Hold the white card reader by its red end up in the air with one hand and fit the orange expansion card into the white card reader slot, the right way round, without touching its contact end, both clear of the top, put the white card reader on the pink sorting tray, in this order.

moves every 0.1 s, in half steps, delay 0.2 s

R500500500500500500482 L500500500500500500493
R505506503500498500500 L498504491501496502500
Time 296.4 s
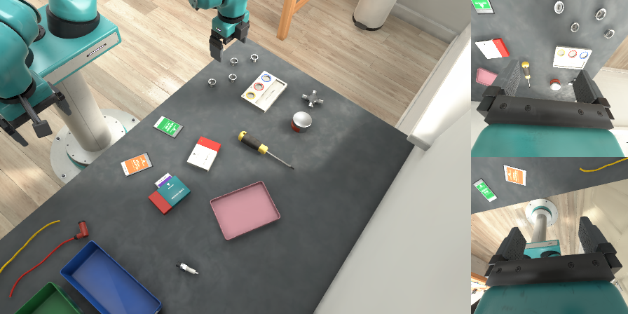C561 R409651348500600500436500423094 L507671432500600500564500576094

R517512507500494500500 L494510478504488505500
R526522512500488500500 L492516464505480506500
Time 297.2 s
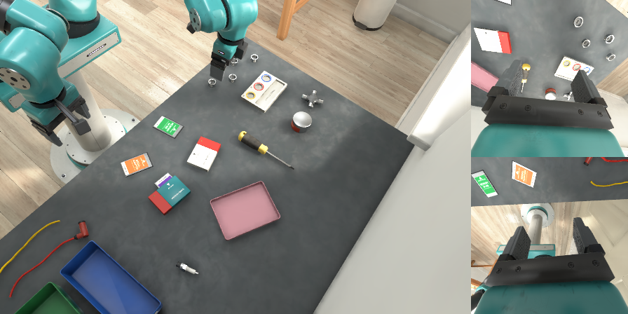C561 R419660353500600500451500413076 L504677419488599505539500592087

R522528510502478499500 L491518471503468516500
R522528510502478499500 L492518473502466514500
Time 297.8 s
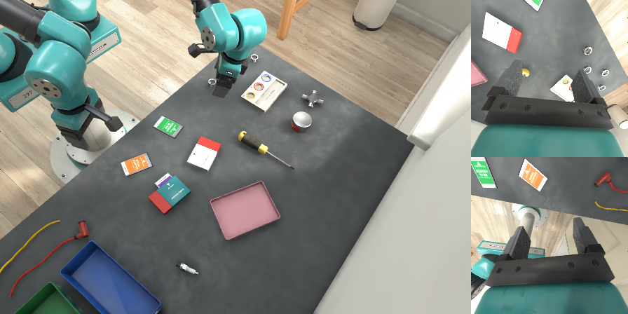C561 R427670356500600500474500403076 L501683409471596501503500600087

R517528507500478500500 L493516474498466515500
R515530508500480500500 L493516477496468514500
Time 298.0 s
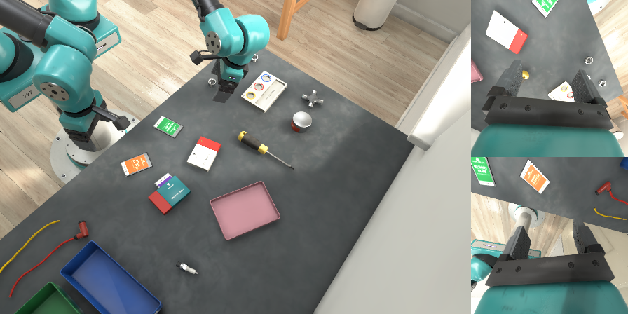C561 R429673357500600500482500402076 L500684407466594497491499600087

R514530507500480500500 L493518477496468514500
R514530507500478500500 L496516477493466514500
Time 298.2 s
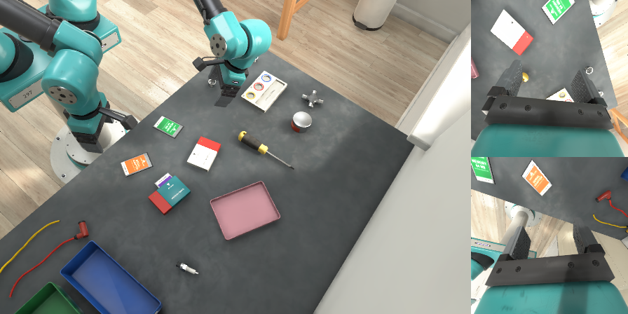C561 R430676358500600500490500400076 L499686404461592492478499598087

R512530505500478500500 L496516477493468514500
R512532505500478500500 L494518478493468514500
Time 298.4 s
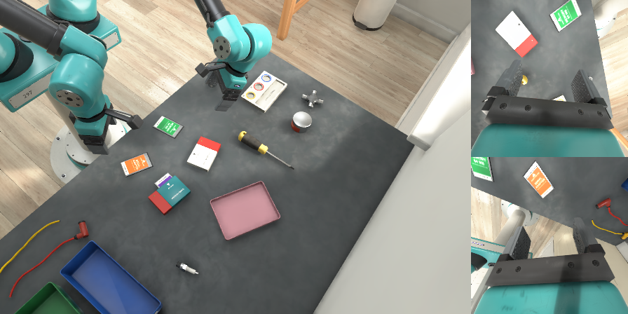C561 R432679359500600500499500400076 L499688401458589485466500594087

R512534505500478500500 L496520477492466512500
R512534505500478500500 L497520479492466512500
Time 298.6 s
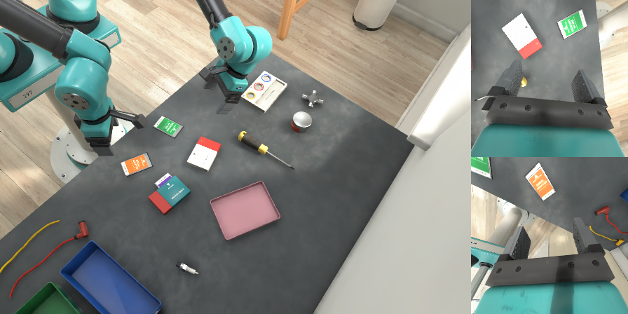C561 R434683359500600500507500400076 L498690399456587478455500589087

R512536505502480499500 L496520480492468512500
R510538505502480499500 L496520480491468511500
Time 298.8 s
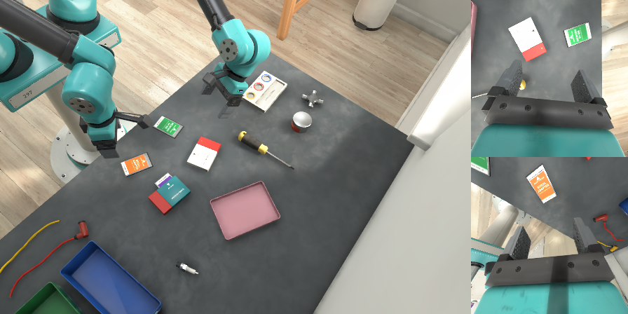C561 R435686360500600500515500401076 L498692396455584469443500582087

R510540505500478500500 L496520477488466511500
R510546505500478500500 L497524479488466511500
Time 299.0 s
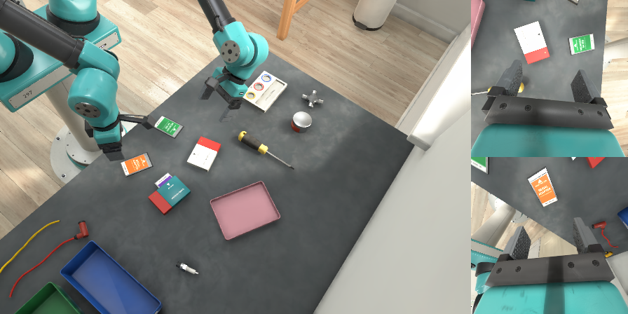C561 R436690360500600501523500403076 L497694394456581462434499575087

R508548503499478498500 L498526480488468508500
R507554502500478500500 L497528479488468508500
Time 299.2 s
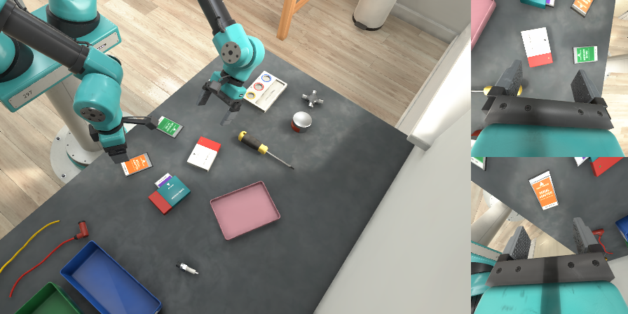C561 R437695361500600500531501405076 L497697392458577453425500566087

R507558505500480500500 L499530477488468508500
R505558503500486500500 L498534480488470508500
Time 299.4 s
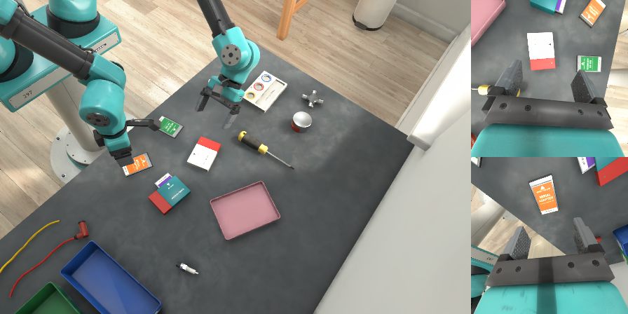C561 R438700361500600500539500408076 L497700389462574445418500557087

R503548503 L498534483488474505500
R503536500 L498532486493484501500
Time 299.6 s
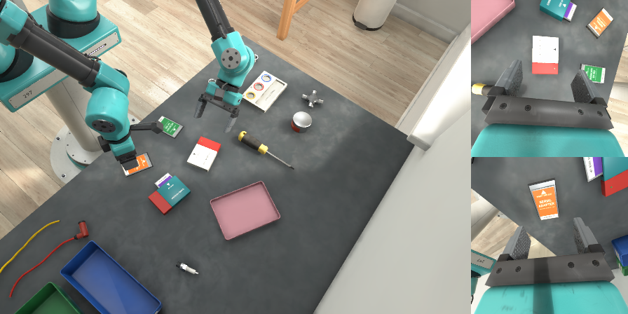C561 R439707362500600500546500411076 L496703387467570437411500546087

R500526500 L496532490497494500500
R499516498 L498524494
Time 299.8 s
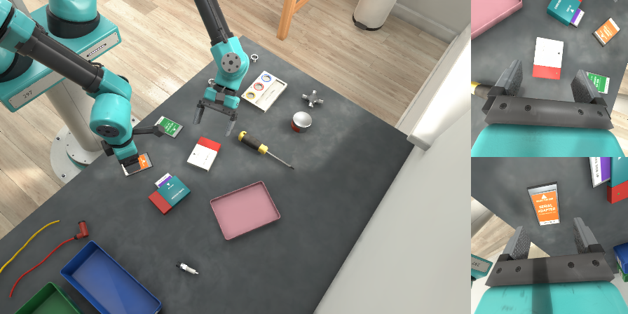C561 R439712362500600500546500411076 L496707385472567432408500538087

R500508500
L500502500
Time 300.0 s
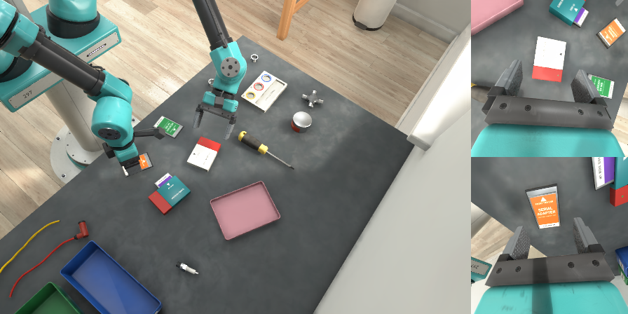C561 R439714362500600500546500411076 L496710384473567431407500537087

hold
hold
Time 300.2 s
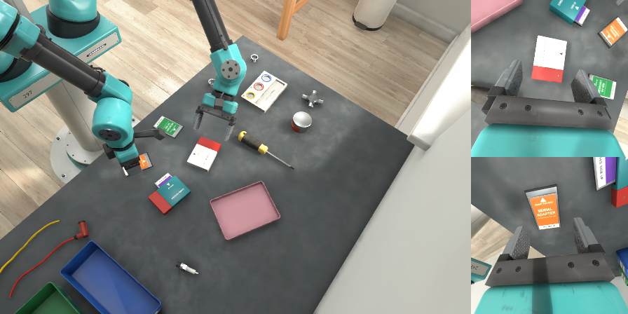C561 R439715362500600500546500411076 L496711384473567431407500537087

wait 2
R497514503 L495514491
R495528507499502498500 L490528485
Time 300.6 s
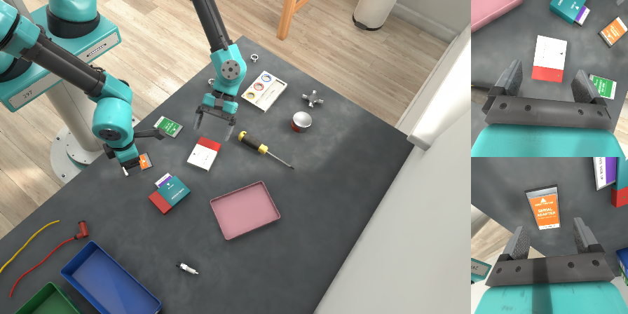C561 R439715362500600500546500411076 L496711384473567431407500537087

R497534505 L490538485
R498532504 L492538491500502500500
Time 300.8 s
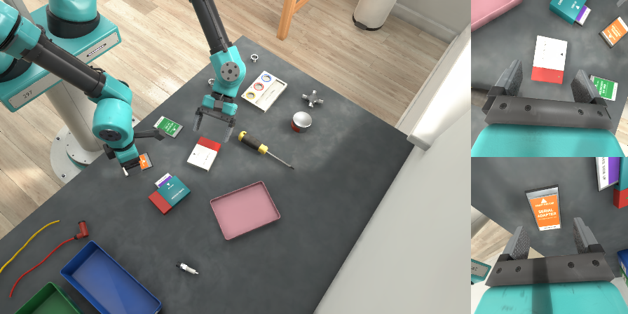C561 R439717362500600500546500411076 L495713383472567431407500537087

R498530501 L496536495
R500524500 L499528498
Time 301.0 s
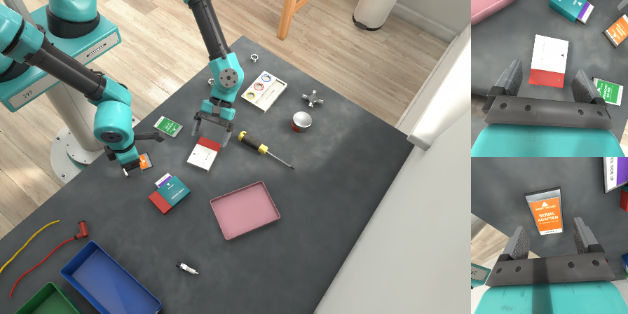C561 R439720363501600500545499411076 L494717381472567431407500538087

R500518500 L500522500
R500514500 L500516500
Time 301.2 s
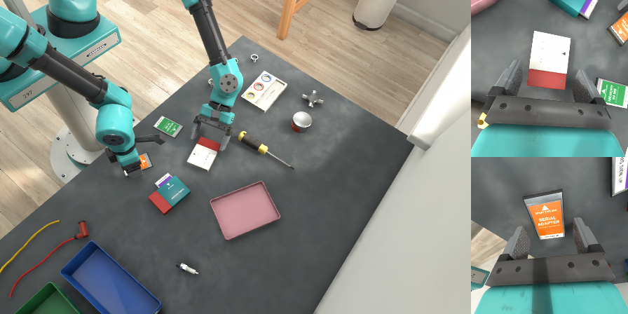C561 R439723363500600500545500411076 L494721381472567431408500538087

R500508500 L500508500
hold
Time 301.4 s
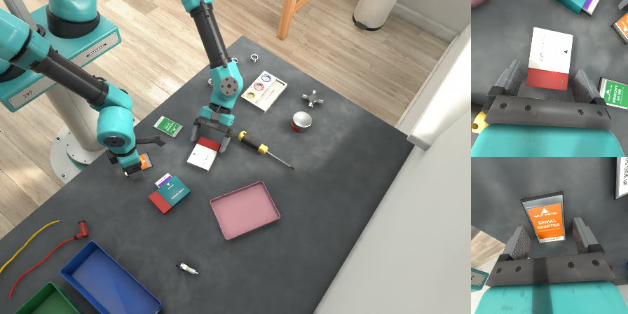C561 R439725363501600500545500411076 L494723381472567431408500538087

hold
L500500500
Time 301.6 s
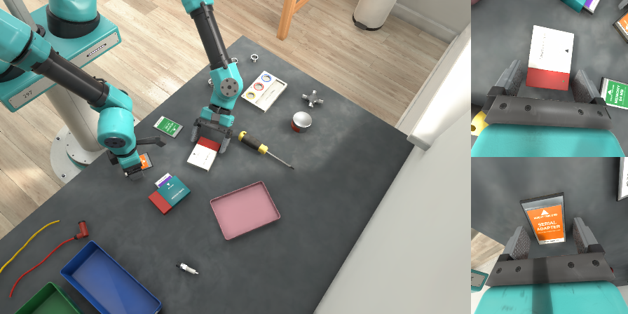C561 R439726363501600500545500411076 L494723381472567431408500538087

hold
R500502500
R500504500
R500504500
R500504500
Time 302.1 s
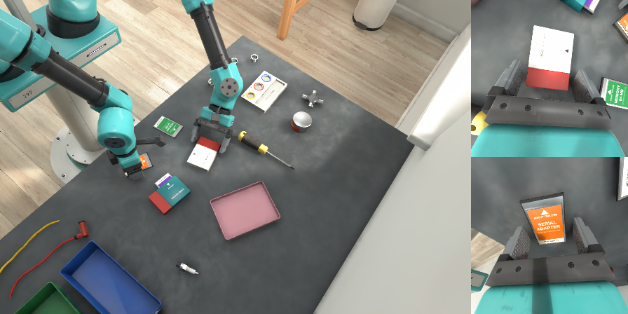C561 R439726363501600500545499411076 L494723381472567431408500538087

R500504500
R500500500
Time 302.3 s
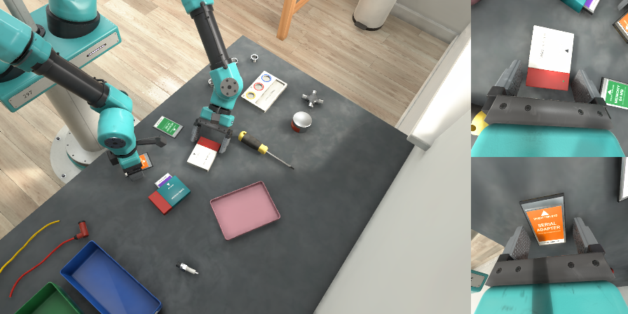C561 R439727363500600500545500411076 L494723381472567431408500538087

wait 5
R500500500500500500460 L500500500500500500460
R500500500500502500460 L500500500500500500460
R500500500500502500460 L500500500500500500460
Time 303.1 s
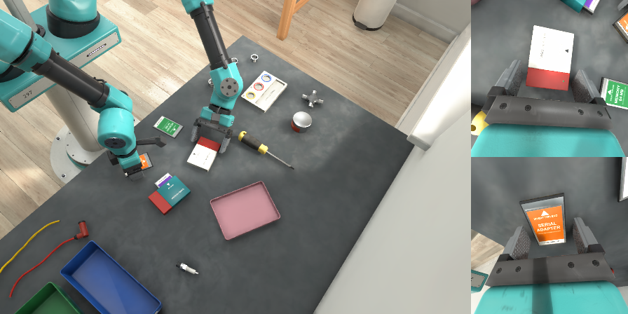C561 R439727363500600500545500411076 L494723381472567431408500538087

R500500500500500500460 L500500500500500500460
R500500500500500500460 L500500500500500500460
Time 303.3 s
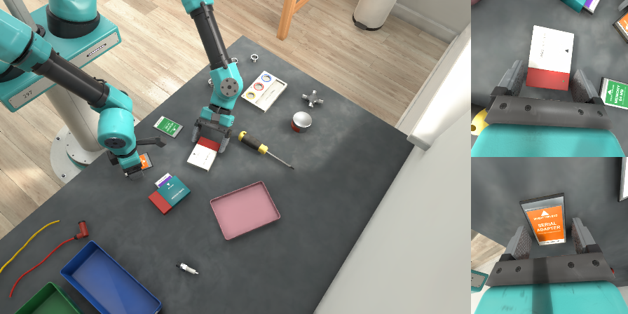C561 R439727363500600500545500411067 L494723381472567431408500538077

R500500500500500500490 L500500500500500500490
R500500500500500500490 L500500500500500500490
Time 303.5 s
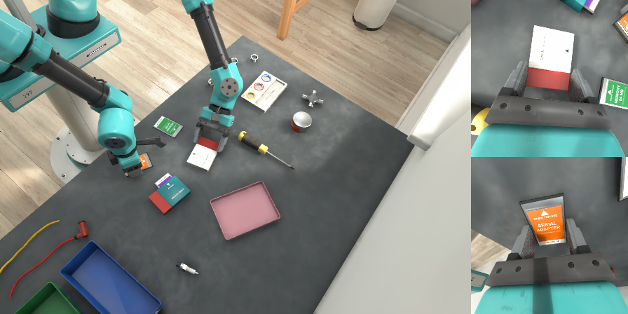C561 R439727363500600500545500411054 L494723381472567431408500538070

R500500500500500500490 L500500500500500500490
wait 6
R500484500 L500494500
R500466500 L500486500
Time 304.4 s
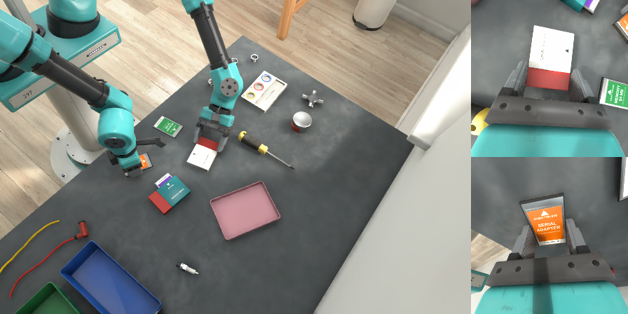C561 R439727363500600500545500411053 L494723381472567431408500538070

R498448504 L500476500
R498434510500504500500 L499470498
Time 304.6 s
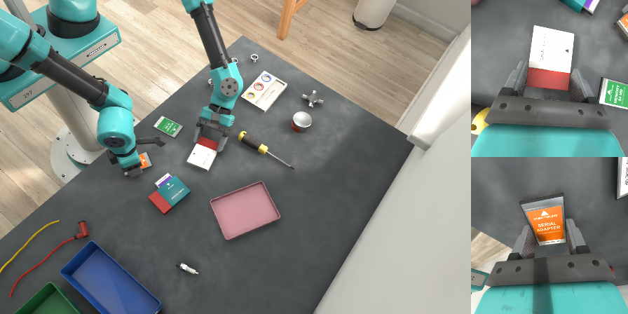C561 R439724363501600500545499411053 L494723381472567431408500538070

R500426518500518500500 L499460498
R500424524500530500500 L497454497
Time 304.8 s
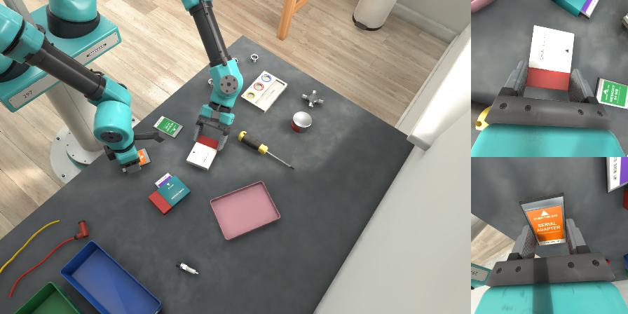C561 R438718364501600500545499410053 L493720381472567431408500538070

R500436527500536500500 L496452495
R500452527500538500500 L492452494500502500500
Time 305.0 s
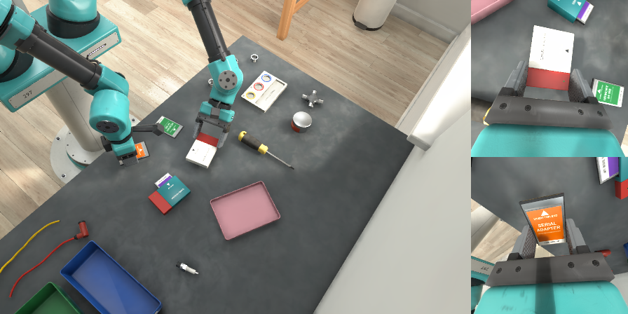C561 R438710366501600500537499407053 L493716381472567431408500538070

R503466524501538502500 L491454492
R503474521501538502500 L489454491500502500500
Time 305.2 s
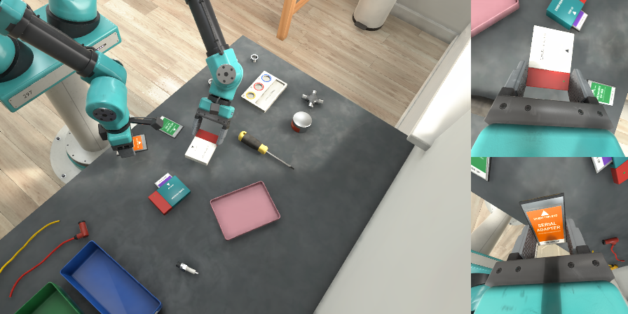C561 R438703369501600499523499403053 L493710380472567431408500538070

R506478522500538500500 L488456489500504500500
R510482520500538500500 L485458486500504500500
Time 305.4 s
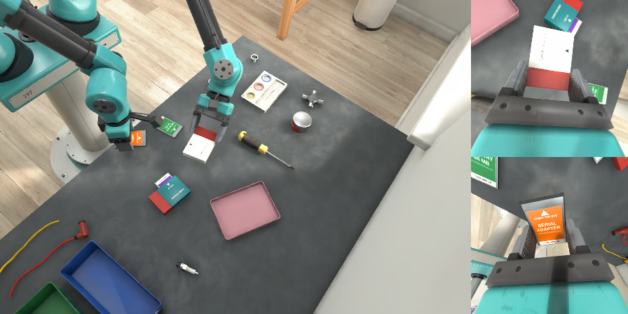C561 R438700371500600499509499400053 L492705379471567432408500539070

R513486518500538500500 L483460483498506501500
R516490515500538500500 L479464479498506501500
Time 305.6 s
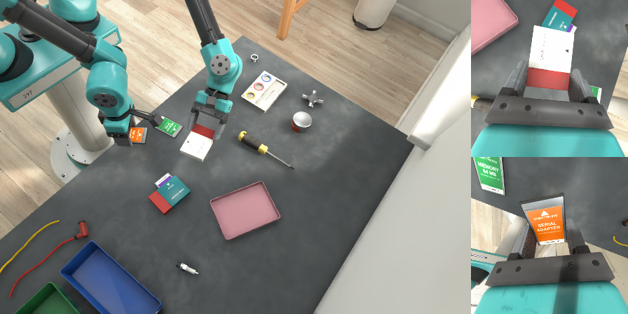C561 R439698374500600499494499400053 L490701378470567432409500540070

R521492511500536500500 L475468477500506500500
R525494507500536500500 L473470476500508500500
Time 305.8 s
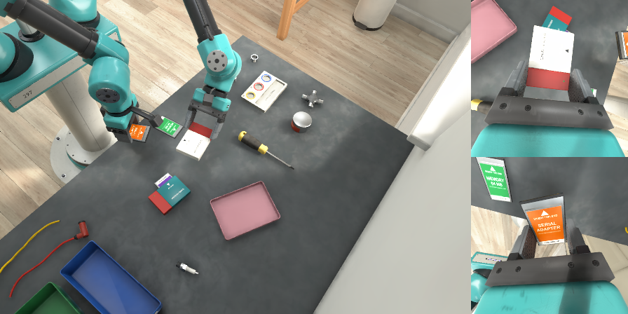C561 R441696375500600499480499402053 L488697376468567433409500542070

R530496500502534499500 L475478477500508500500
R534498494502526499500 L476486479500508500500
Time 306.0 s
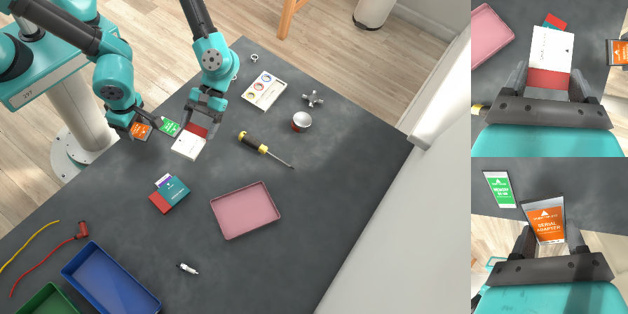C561 R443696377500600499467499406053 L485693374467567434410500545070

R535498488500516500500 L483492483
R531500486500508500500 L487496488498504501500
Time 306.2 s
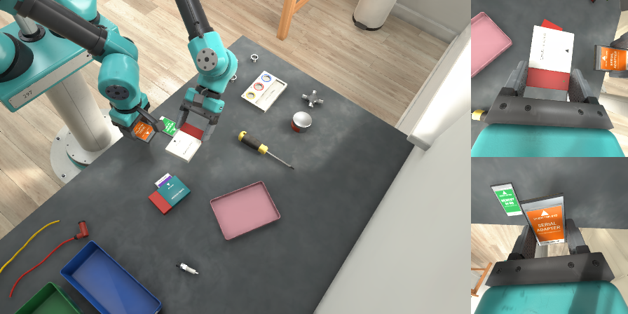C561 R446695376501600500455500410053 L483691371465567435412500547070

R519500491
hold
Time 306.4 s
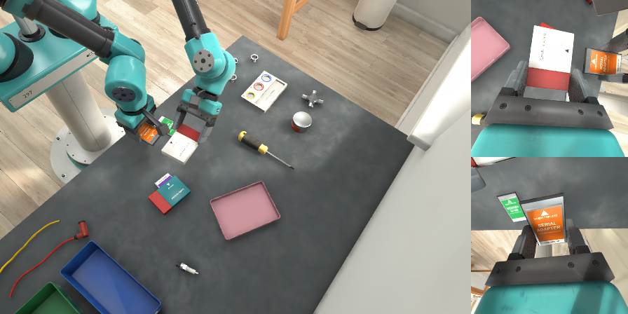C561 R450695375500600500451500413053 L481690369464567435413500549070

hold
hold
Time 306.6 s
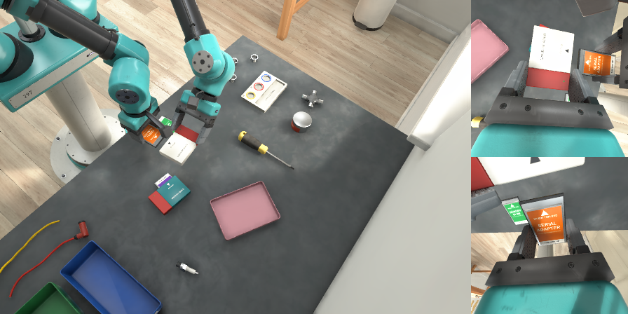C561 R452695374501600500451500413053 L480690369463567435413500550070

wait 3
R500498497
R500494497
R500490494498500501500
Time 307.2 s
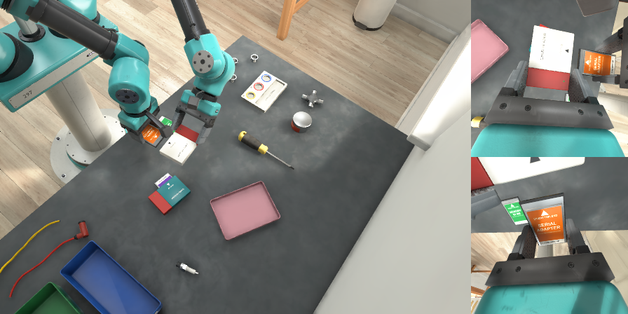C561 R452695374501600500451500413053 L480690369463567435413500549070

R502490496
R503492495
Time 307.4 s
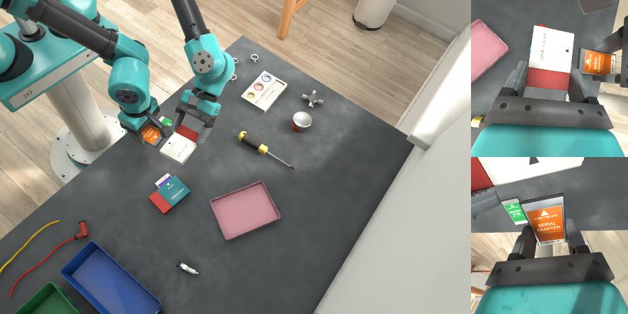C561 R452695374501600500451500413053 L480690369463567435413500549070

R503492495
R505494493
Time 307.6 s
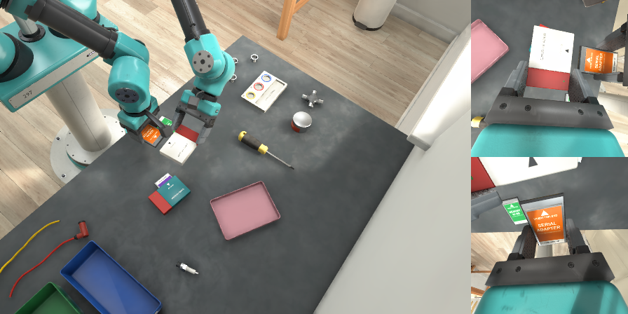C561 R452694373500600499451499413053 L480690369463567435413500549070

R505494493
R505496493
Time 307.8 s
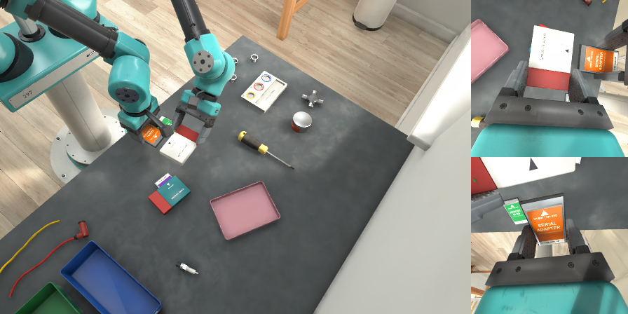C561 R452693373500600499451499413053 L480690369463567435413500549070

R506496495
R509498495
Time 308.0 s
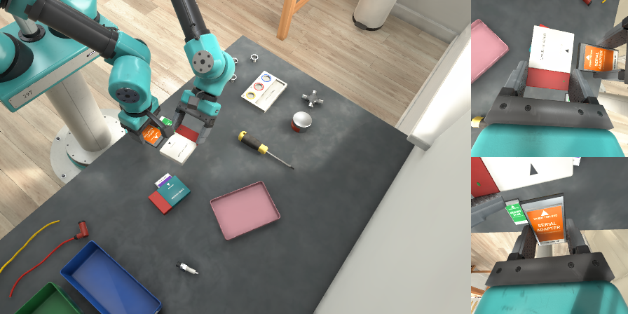C561 R453692372500600499451499413053 L480690369463567435413500549070

R510498494497500500500
R509498495
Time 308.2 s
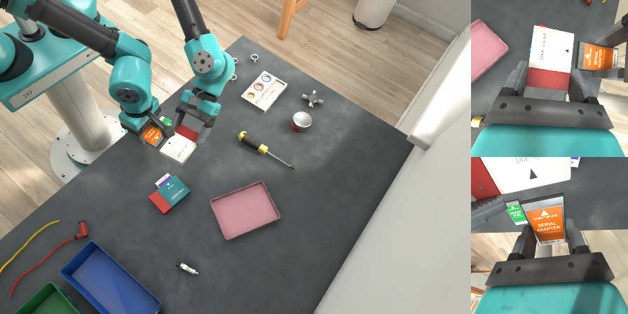C561 R453692372500600499451499413053 L480690369463567435413500549070

R509500495
R509500495
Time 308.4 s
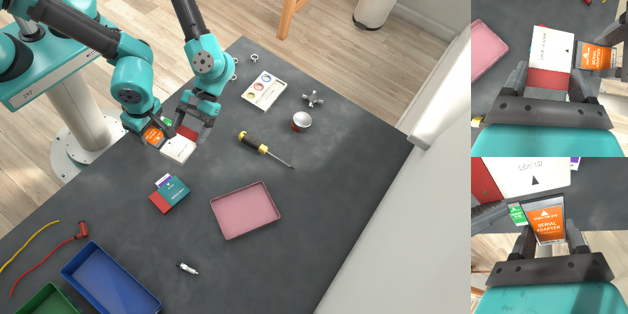C561 R454692371500600498451499413053 L480690369463567435413500549070

R509500495
R509500495
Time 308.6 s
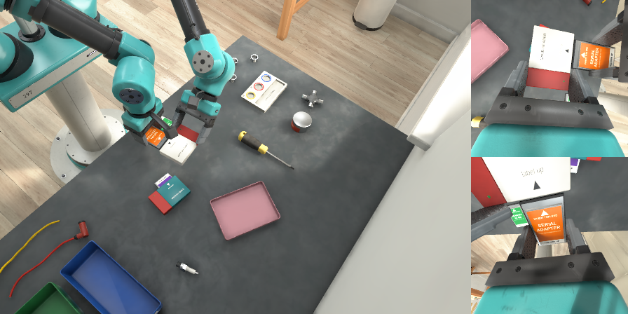C561 R455691370500600498451498413053 L480690369463567435413500549070

R510502494
R510500494
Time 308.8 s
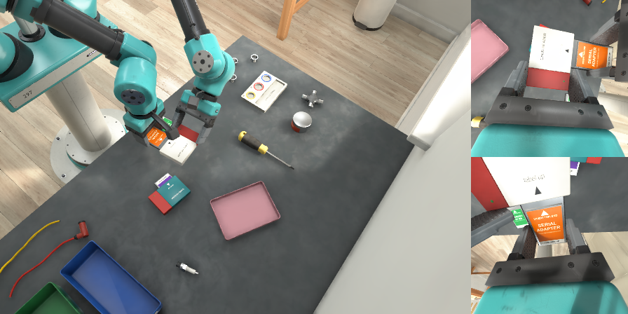C561 R456691370500600498451498413053 L480690369463567435413500549070

R510500494
R510500494
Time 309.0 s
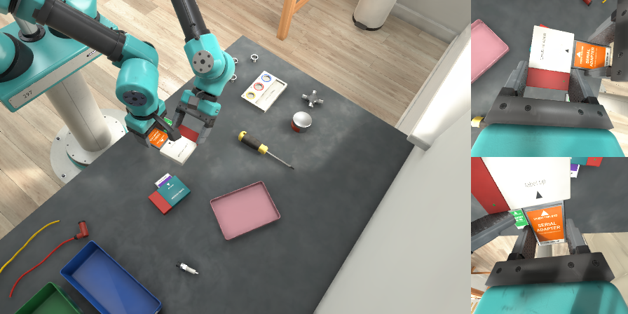C561 R457692369500600498451498413053 L481690369463567435413500549070

R510500494
R509500495
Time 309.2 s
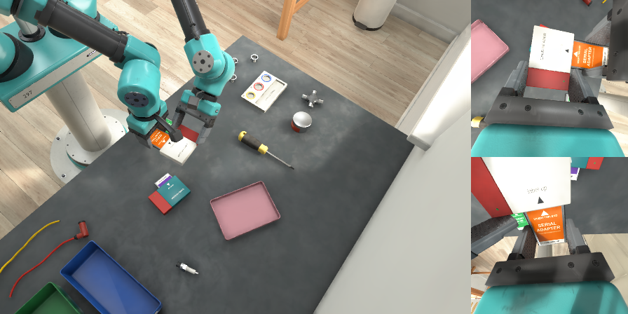C561 R458692369500600498451498413053 L480690369463567435413500549070

R509500495 L500500500502500499500
R506500495
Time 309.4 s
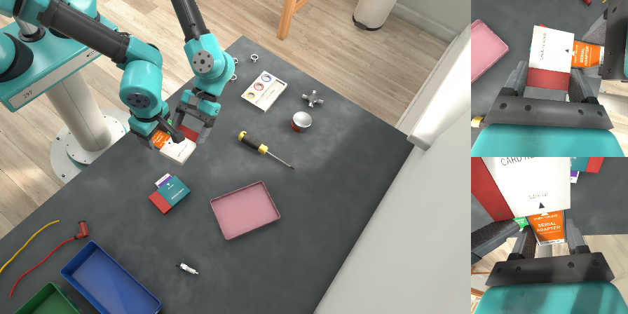C561 R460691368500600498451498413053 L480690369463566435413500549070

R505500496
hold
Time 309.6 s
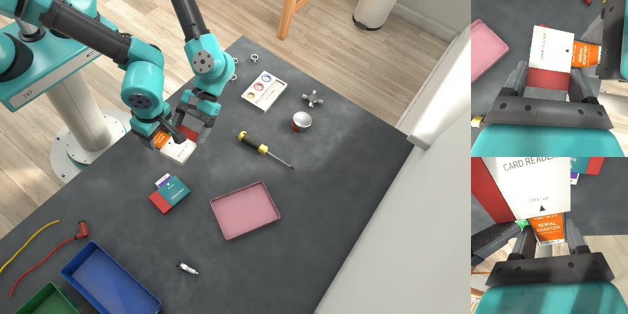C561 R460692367500600498451498413053 L480690369463567435413500549070

hold
hold
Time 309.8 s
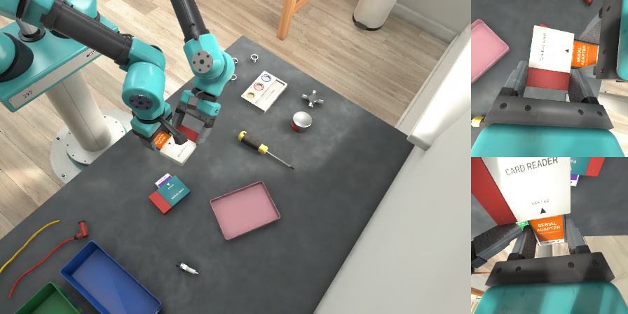C561 R461692367500600498451498413053 L480690369463567435413500549070

R500500500500500500510
R500500500500500500508
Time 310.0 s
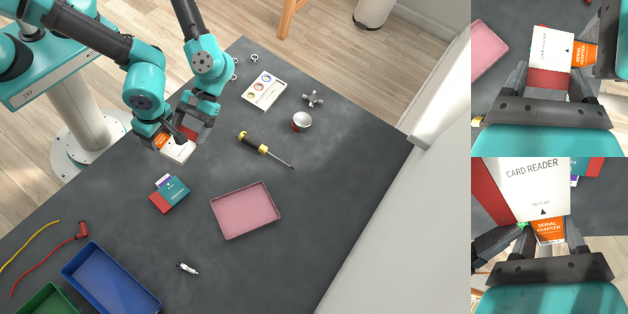C561 R461692367500600498451498413053 L480690369463567435413500549070

hold
hold
